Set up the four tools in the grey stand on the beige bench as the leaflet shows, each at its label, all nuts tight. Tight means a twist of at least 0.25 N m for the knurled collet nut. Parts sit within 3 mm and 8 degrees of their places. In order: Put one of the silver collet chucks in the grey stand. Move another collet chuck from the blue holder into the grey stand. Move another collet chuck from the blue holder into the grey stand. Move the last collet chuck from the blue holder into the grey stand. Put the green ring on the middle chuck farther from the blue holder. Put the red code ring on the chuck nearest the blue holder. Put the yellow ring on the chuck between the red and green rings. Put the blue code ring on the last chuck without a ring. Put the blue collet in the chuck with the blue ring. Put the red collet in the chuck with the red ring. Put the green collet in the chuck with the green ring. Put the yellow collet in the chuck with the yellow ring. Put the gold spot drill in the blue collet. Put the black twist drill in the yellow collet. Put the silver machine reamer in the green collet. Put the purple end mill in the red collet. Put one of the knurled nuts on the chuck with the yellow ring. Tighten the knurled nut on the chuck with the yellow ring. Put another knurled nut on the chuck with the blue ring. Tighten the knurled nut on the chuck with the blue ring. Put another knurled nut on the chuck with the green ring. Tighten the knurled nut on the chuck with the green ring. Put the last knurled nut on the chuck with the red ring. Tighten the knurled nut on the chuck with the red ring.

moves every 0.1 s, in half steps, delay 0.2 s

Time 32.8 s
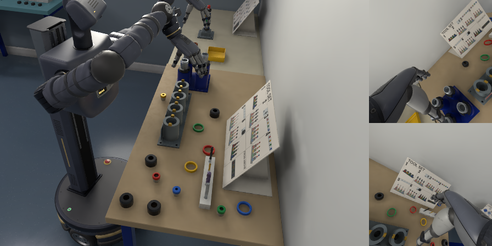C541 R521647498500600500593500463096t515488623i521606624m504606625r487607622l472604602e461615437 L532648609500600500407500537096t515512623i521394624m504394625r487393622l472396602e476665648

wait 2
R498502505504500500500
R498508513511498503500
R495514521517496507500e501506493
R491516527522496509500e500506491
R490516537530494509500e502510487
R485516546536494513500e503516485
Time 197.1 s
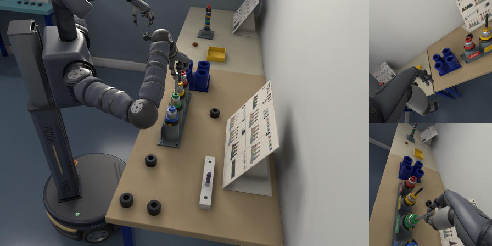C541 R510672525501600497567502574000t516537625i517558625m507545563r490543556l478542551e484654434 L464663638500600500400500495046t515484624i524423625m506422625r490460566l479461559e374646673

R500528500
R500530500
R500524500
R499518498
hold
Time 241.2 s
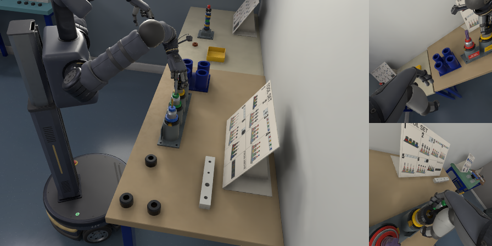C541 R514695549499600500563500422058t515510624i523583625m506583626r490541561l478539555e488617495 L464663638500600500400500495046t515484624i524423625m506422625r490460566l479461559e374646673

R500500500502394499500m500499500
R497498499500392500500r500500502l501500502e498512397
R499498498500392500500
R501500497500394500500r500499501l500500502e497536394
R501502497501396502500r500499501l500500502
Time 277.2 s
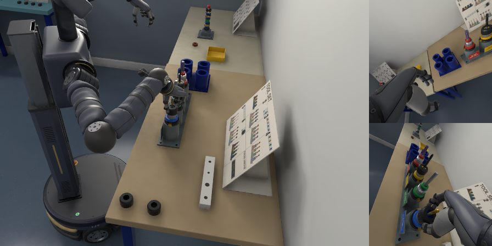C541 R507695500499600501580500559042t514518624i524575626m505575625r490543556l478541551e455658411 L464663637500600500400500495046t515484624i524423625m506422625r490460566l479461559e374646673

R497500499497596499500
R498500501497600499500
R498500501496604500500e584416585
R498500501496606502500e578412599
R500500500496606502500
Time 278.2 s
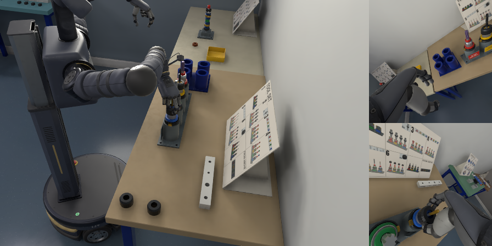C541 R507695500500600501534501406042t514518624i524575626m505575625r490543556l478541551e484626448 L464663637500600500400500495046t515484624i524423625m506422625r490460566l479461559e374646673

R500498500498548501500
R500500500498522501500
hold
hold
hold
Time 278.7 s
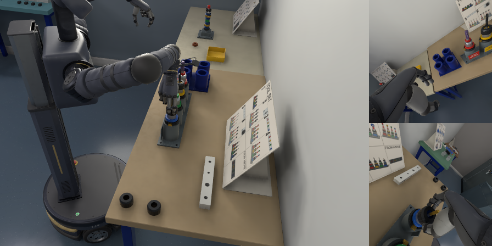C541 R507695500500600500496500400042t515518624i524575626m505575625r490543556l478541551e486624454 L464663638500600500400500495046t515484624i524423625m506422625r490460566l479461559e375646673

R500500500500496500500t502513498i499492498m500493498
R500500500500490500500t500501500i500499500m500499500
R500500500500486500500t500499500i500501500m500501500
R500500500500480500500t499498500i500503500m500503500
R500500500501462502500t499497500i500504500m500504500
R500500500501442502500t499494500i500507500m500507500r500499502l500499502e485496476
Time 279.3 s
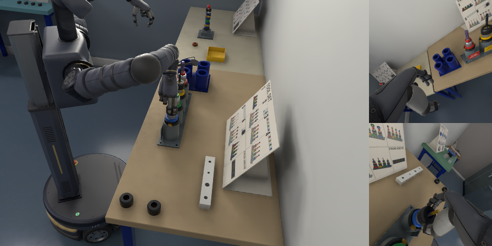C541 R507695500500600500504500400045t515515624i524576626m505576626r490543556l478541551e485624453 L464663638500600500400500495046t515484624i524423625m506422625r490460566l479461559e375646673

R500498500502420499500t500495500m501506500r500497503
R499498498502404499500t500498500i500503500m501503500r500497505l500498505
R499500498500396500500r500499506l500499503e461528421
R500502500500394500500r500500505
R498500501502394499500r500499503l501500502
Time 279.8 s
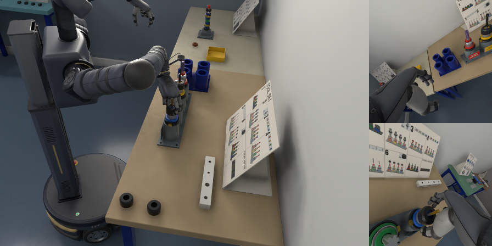C541 R507695500499600500575501433057t514510624i524583626m506583625r490540561l478539556e478627439 L464663638500600500400500495046t515484624i524423625m506422625r490460566l479461559e374646673

R498500501502396499500r500500502
R499500498500400500500r500500502
R499500498500402500500l500500502
R500500500502404499500
R502500499502408499500
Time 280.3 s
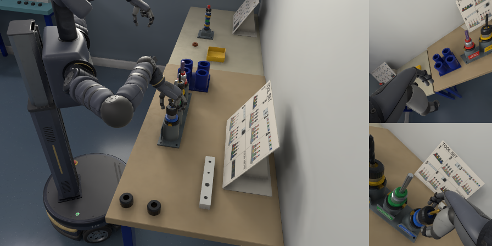C541 R507695500499600499597501524057t514511624i524583626m506583625r490540565l479539558e462649415 L464663637500600500400500495046t515484624i524423625m506422625r490460566l479461559e374646673

R502500499503408501500l500500501
R500500500501408502500
R502500499501408502500
R502500499501406502500
R502500499503404501500
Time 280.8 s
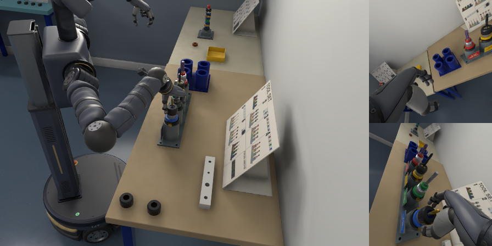C541 R507695500500600499551501586057t514511624i524583626m506583625r490540566l478539559e456658411 L464663637500600500400500495046t515484624i524423625m506422625r490460566l479461559e374646673

R500500500502400499500
R500500500500396500500
R501500502500394500500
R501500502500394500500
R500500500500394500500
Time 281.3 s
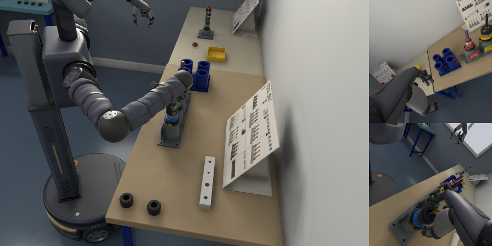C541 R507695500500600500452500588057t514511624i524583626m506583625r490540566l478539560e470650421 L464663637500600500400500495046t515484624i524423625m506422625r490460566l479461559e374646673

R500500500500394500500e564480571
R500502500498394501500e556474572
R500500500497394499500e548476570
R500500500499394498500e538478564
R500500500499394498500e528474558
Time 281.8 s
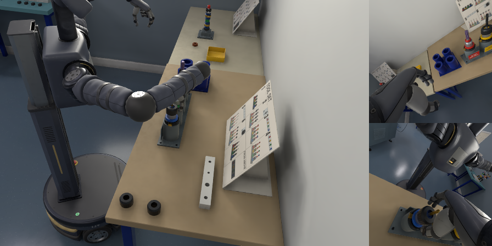C541 R507695500500600501401500516057t514511624i524583626m506583625r490540566l478539560e486645439 L464663637500600500400500495046t515484624i524423625m506422625r490460566l479461559e374646673

R499500498497394499500e520468551
R501500497497398499500e509458543
R500500500499416498500e500460530
R500498500500442500500
R500498500500470500500e499490507
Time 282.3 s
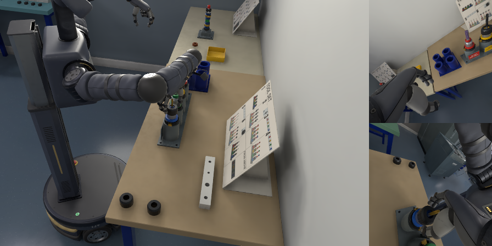C541 R507696500500600500431500428057t514511624i524583626m506583625r490540566l478539560e490636451 L464663638500600500400500495046t515484624i524423625m506422625r490460566l479461559e374646673

R502500499500490500500
hold
hold
R498500501500504500500t501504500i499496500m500496500
R499500498500506500500t501505500i499495500m500495500
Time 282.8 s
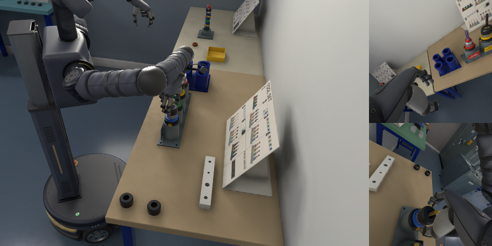C541 R507695500500600500447500415057t514511624i524583626m506583625r490540566l478539560e490634452 L464663638500600500400500495046t515484624i524423625m506422625r490460566l479461559e374646673

R499500498500508500500m500495500
R500500500500510500500t500504500i500495500m500495500
R500500500500512500500t500499500i500495500m500495500
R500500500500518500500i500494500m500498500
R500500500500534500500t500505499i500498499m500497499
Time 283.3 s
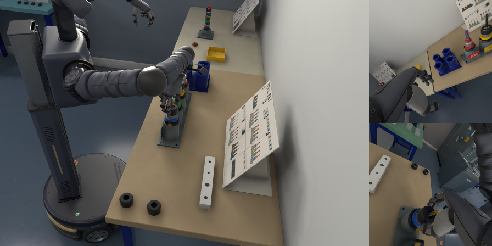C541 R507695500500600500441500419047t515515624i523577626m506577626r490540566l478539560e490635452 L464663638500600500400500495046t515484624i524423625m506422625r490460566l479461559e374646673

R500500500500554500500t501514498i499494499m500493498r500500498l501500498e495500491
R501502502500578500500t502522496i499490498m500489497r500500497
R500500500500596500500t503523496i499489498m500489497l501500497e485506467
R500500500500602500500t502523495i499487497m499487496r500500497
R500500500500602500500r500500497l501500498e470512446
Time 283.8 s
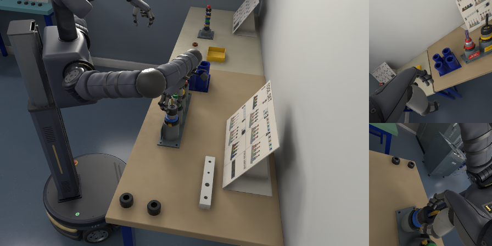C541 R507696500500600500409500458043t515517624i524575625m507575625r490540564l479539558e488636447 L464663638500600500400500495046t515484624i524423625m506422625r490460566l479461559e374646673

R500500500500604500500r500500497l500500498e463528433
R500500500500604500500r500500497l500500498e458546423
R500500500502604499500
R499500498502604499500t503523495m500488497r500501497l500501498
R499500498500604500500
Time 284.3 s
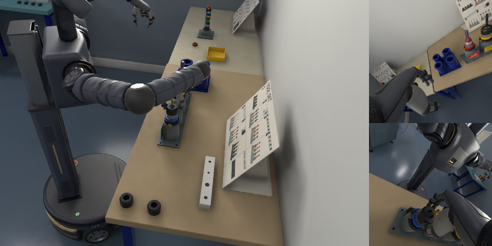C541 R507696500500600500415500552042t514518624i524574625m506575625r490540560l479539554e478644429 L464663638500600500400500495046t515484624i524423625m506422625r490460566l479461559e374646673

R500500500500604500500
R500500500500604500500r499501499l500501498
R499500498500602500500
R499500498500598500500
R500500500500594500500r500502499
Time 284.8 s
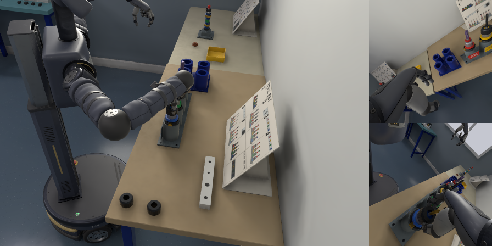C541 R507696500500600500497500600042t515518624i525574625m506575625r490541557l478541552e460655414 L464663638500600500400500495046t515484624i524423625m506422625r490460566l479461559e374646673

R500500500500590500500
R497500499500590500500
R497500499498592501500
R498500501498594501500
R498500501497596499500e552440534
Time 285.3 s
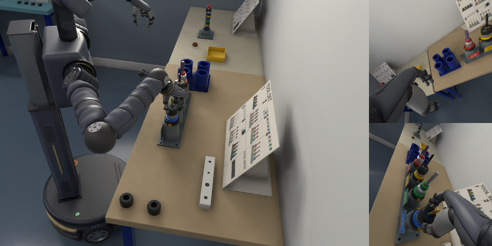C541 R507696500500600500575500566042t514518624i525574625m506575625r490543556l478541551e456658411 L464663638500600500400500495046t515484624i524423625m506422625r490460566l479461559e374646673

R500500500497598499500e564416554
R500500500498600501500
R498500501498602501500e575414587
R499500498496600502500
R499500498496580502500
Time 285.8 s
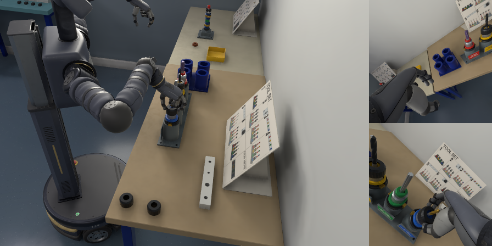C541 R507696500500600502596500472042t513518624i525574625m506575625r490543556l478541551e472639426 L464663637500600500400500495046t515484624i524423625m506422625r490460566l479461559e375646673

R498500501496556500500t505523495i497488498
R497500499497530499500
R499500498
Rt508523495m500487496
hold
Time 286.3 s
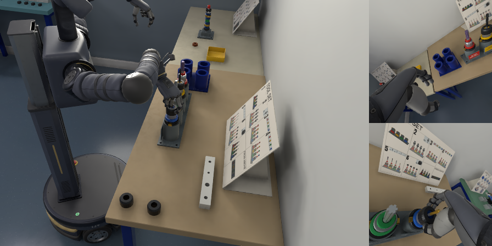C541 R507696500501600500575500433042t512518624i524574625m506575625r490543556l478541551e481632438 L464663638500600500400500495046t515484624i524423625m506422625r490460566l479461559e374646673

R499500498501508502500t508529493i498484497m499484495e499490507
R499500498501530502500t509537488i497480495m499480493
R500500500500552500500t509539487i497479495m499480493
R500500500498562501500t509541486i497478494m499479493e522482547
R497500499498558501500m499478492e511468546
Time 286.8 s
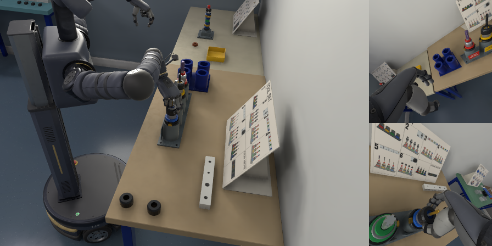C541 R507696500500600500560500420041t512518624i524574625m506575625r490543556l478541551e483630443 L464663638500600500400500495046t515484624i524423625m506422625r490460566l479461559e374646673

R497500499500536500500
Rt516541486
hold
Rt519541485
Rt514530492i497485496m499484495
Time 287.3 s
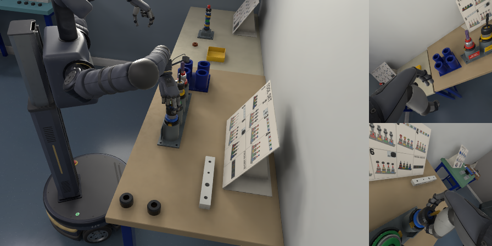C541 R508696500500600500537500407040t507518624i526572625m507575625r490543556l478541551e484626448 L464663638500600500400500495046t515484624i524423625m506422625r490460566l479461559e374646673

R495500498500500500500t504509499i499496499m500495499
R496500497500496500500t499499500i500501500m500501500
R497500499501492502500t499498500i499502500m500502500
R497500499501488502500t500497500i499503500m500503500
R497498499500482500500t500496500i499504500m500504500
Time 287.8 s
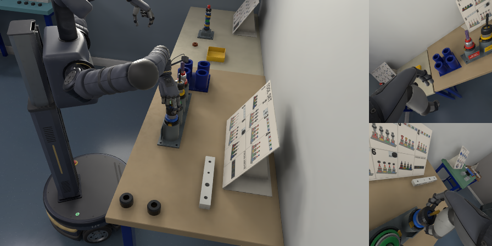C541 R507696500500600500541500409045t507516624i526575625m507577626r490543556l478541551e484626448 L464663638500600500400500495046t515484624i524423625m506422625r490460566l479461559e375646673

R500490500500478500500t504491500i499510500m500509500r500500503l501498503
R500466500500480500500t505494500i499509500m499506500r500499504l500498505
R500440500500482500500t506497501i499505500r500498507l500499504e473476483
R499422494500480500500r500499504l500500502
R496426484500476500500i499499500r500500503l500501503
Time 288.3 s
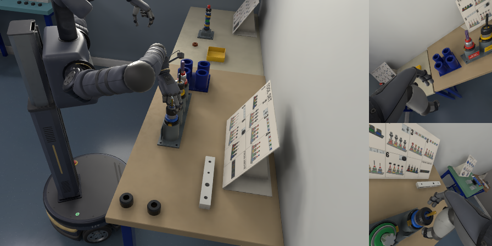C541 R507689499500600500556500417061t512508624i525585625m506585626r490542561l478539555e480624443 L464663638500600500400500495046t515484624i524423625m506422625r490460566l479461559e375646673

R494466458500472500500t501501500r500500502
R494508431500470500500r500500502l500500502
R492534412500468500500l501500501
R488542403500466500500t501500500r500499501
R486546404500466500500r500499501l501500501
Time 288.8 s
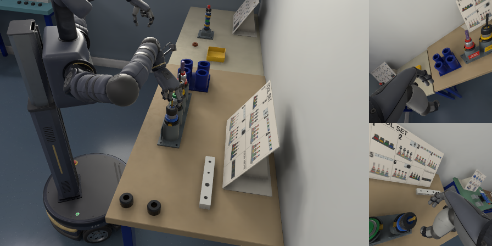C541 R506683486500600500576500435060t514509625i524584625m506585626r490541565l478540558e467635424 L464663638500600500400500495046t515484624i524423625m506422625r490460566l479461559e374646673

R485546406499466498500
R487546405499468498500r500500501l500499501
R486546404498468501500e374652475
R487546401498468501500
R487546401497468499500
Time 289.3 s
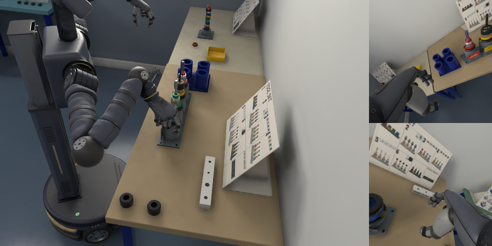C541 R502696457499600501594501465060t515509625i524584626m506585626r490540566l479539559e438678406 L464663637500600500400500495046t515484624i524423625m506422625r490460566l479461559e374646673

R486546404499466498500e386592528
R486546404500466500500e405574534
R488546403500466500500e424554532
R488546403497466499500e442536528
R488544403497466499500e456524520
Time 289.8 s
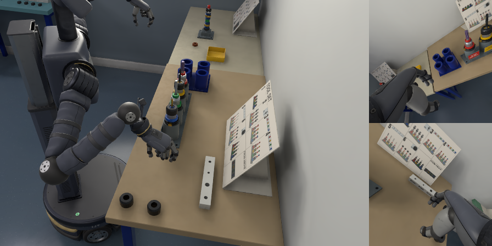C541 R498708433500600501600501493060t515509625i524584626m506585626r490540566l479539559e409701413 L464663638500600500400500495046t515484624i524423625m506422625r490460566l479461559e374646673

R487544405499466498500e473514514
R489542409500466500500e488506506
R490542420498468501500e498500501
R494544445497476499500e499502503
R495542469499486498500e497506504
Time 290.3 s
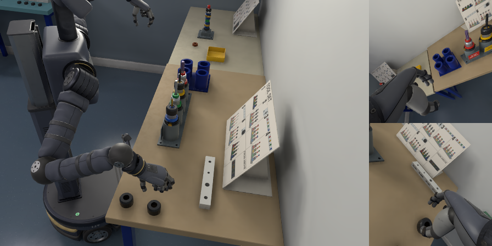C541 R495721406500600500597500526060t515509625i524584626m506585626r490540566l479539559e403705416 L464663637500600500400500495046t515484624i524423625m506422625r490460566l479461559e374646673

R498524488500494500500e497506504
R499508498498498501500
hold
hold
R500512500
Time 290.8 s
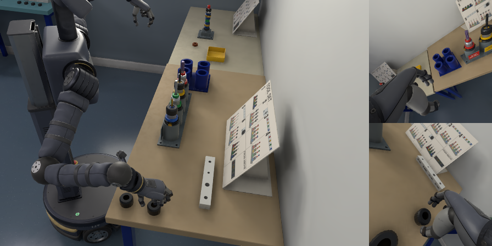C541 R494725403500600500595500531060t515509625i524584626m506585626r490540566l479539559e403706417 L464663638500600500400500495046t515484624i524423625m506422625r490460566l479461559e374646673

R500526500
R502530499
R502526499
R500516500
hold
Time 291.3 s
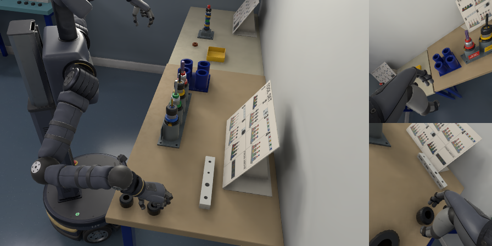C541 R495731403500600500595500531060t515509625i524584626m506585626r490540566l479539559e402707418 L464663637500600500400500495046t515484624i524423625m506422625r490460566l479461559e374646673

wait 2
Rt500504500i500495500m500495500
hold
Ri500495500m500495500
Rt500504500i500495500m500495500
Rt500504500i500495500m500494500
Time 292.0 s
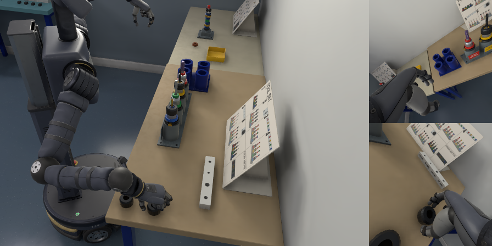C541 R495732403500600500595500530053t515512625i524580626m506580626r490540566l479539559e402707418 L464663638500600500400500495046t515484624i524423625m506422625r490460566l479461559e374646673

Rt500504500i500495500m500494500
Rt500499500i500500499m500497500
Rt500508499i500496500m500497499r500500499l500500499
Rt501518497i499492499m500493498r500500497l501500497
Rt502525495i499489498m500490496
R500498500i499489498r500500497l501501497
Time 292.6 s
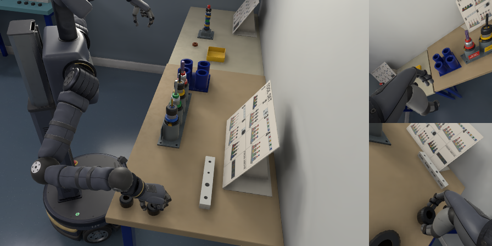C541 R495732403500600500595500530045t515515625i524575625m506575626r490540566l478539559e402707418 L464663638500600500400500495046t515484624i524423625m506422625r490460566l479461559e374646673

R500494500t502525494i499487497m500487496r500500497l501500498
R501478502500496500500t502524495m500488497l500500498
R501456506500488500500r500500497l500500498e514488488
R502440517500484500500l500500498e519484485
R505430531500484500500e520480483
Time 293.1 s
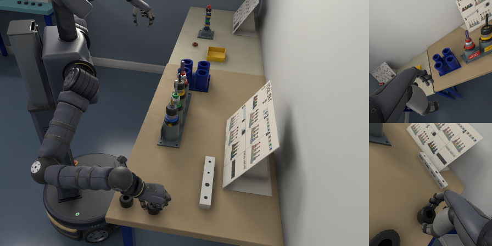C541 R495729403500600500595500533042t515517624i524574625m507574625r490540561l479539555e403705417 L464663637500600500400500495046t515484624i524423625m506422625r490460566l479461559e374646673

R505436540500480500500r500501497l500501498e521480484
R505456540500472500500
R505464549500466500500
R508462568501466502500
R510456585501466502500r499501499l500501499e536482486
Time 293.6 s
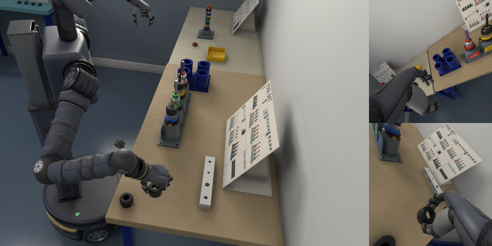C541 R496714413500600499585500552042t515516624i524574625m507574625r490541557l479541552e409700412 L464663638500600500400500495046t515484624i524423625m506422625r490460566l479461559e374646673

R511454591502464499500e543480487
R511452591502464499500e547474487
R511454591500464500500e551466485
R511454591500464500500e555460485
R513454590503466501500r500501499e559454487
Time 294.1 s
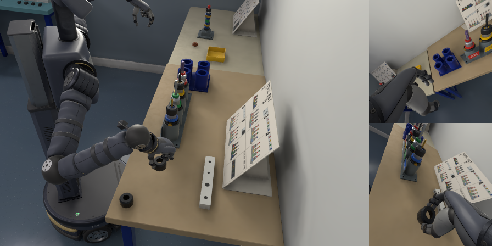C541 R499702436500600499563500577042t515516624i524574625m507574625r490542556l478542551e421693408 L464663638500600500400500495046t515484624i524423625m506422625r490460566l479461559e374646673

R513452590503466501500e562448490
R511452591500464500500e563438492
R511454591500464500500e566432497
R511454591502466499500
R511452591502466499500
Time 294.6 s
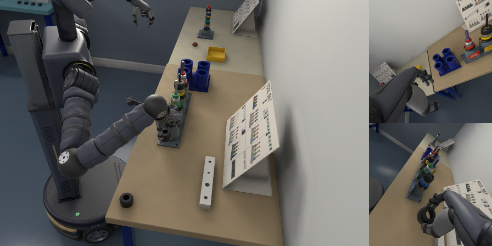C541 R502689461500600499534501594042t515516624i524574625m507574625r490543556l478542551e438677406 L464663637500600500400500495046t515484624i524423625m506422625r490460566l479461559e374646673

R511454591503464501500
R513454590503464501500
R513452590502466499500
R511452591502466499500
R511454591502466499500e563416555
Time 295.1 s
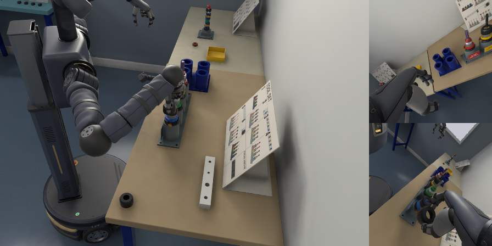C541 R506675488500600500497500600042t515516624i524574625m507574625r490543556l478542551e458654412 L464663637500600500400500495046t515484624i524423625m506422625r490460566l479461559e374646673

R511454591502466499500
R512452588500464500500
R510460580500464500500
R507472562500466500500
R506494551502468499500t503525495e536476556
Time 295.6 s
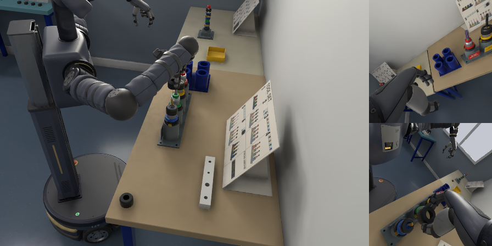C541 R509664511500600499467501594042t515516624i524574625m507574625r490543556l478542551e475634431 L464663638500600500400500495046t515484624i524423625m506422625r490460566l479461559e374646673

R506518551502470499500e534486552
R506540542500474500500e532502540
R503554523500480500500e524516521
R501546506500486500500e512516505
R499522498
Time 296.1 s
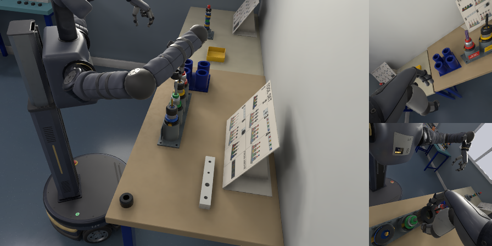C541 R510668524500600500442500582042t516516625i524574625m507574625r490543556l478542551e484632443 L464663638500600500400500495046t515484624i524423625m506422625r490460566l479461559e374646673

hold
hold
hold
R500504500
R501512502
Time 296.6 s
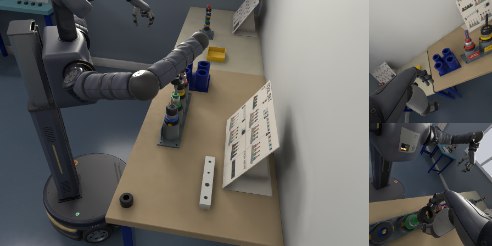C541 R510673525500600500439500579042t516516625i524574625m507574625r490543556l478542551e485633443 L464663638500600500400500495046t515484624i524423625m506422625r490460566l479461559e374646673

R500522500
R500530500
R500536500
R500540500e502512495
R500542500e500508496
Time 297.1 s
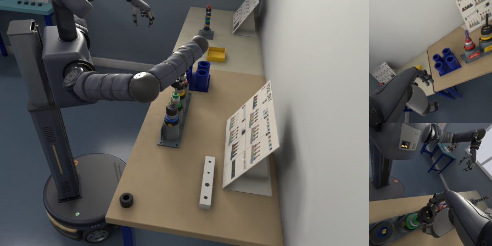C541 R511678525500600500439500579042t516516625i524574625m507574625r490543556l478542551e486636443 L464663638500600500400500495046t515484624i524423625m506422625r490460566l479461559e374646673

R498544501
R500544500t501525494
R499544498
R499534498
R500520500
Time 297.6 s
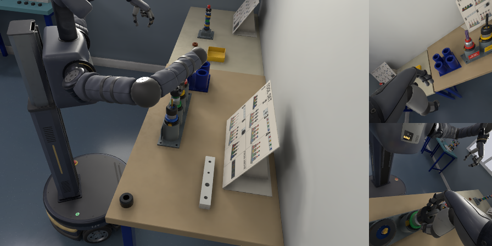C541 R511691525500600500439500579042t516516625i524574625m507574625r490543556l478542551e487640442 L464663638500600500400500495046t515484624i524423625m506422625r490460566l479461559e374646673

hold
hold
hold
R500502500500516500500
R500502500500536500500e480494474
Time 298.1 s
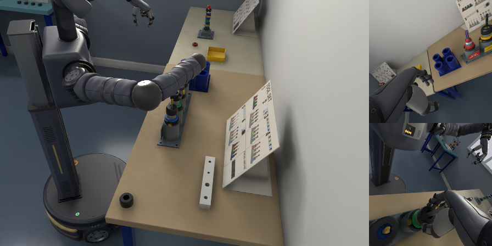C541 R511694525500600500439500579042t516517624i524574625m507574625r490543556l478542551e487641442 L464663638500600500400500495046t515484624i524423625m506422625r490460566l479461559e374646673

R499502498500566500500
R499502498500592500500e452488446
R500502500502594499500
R500502500502586499500e457470470
R498502501500580500500
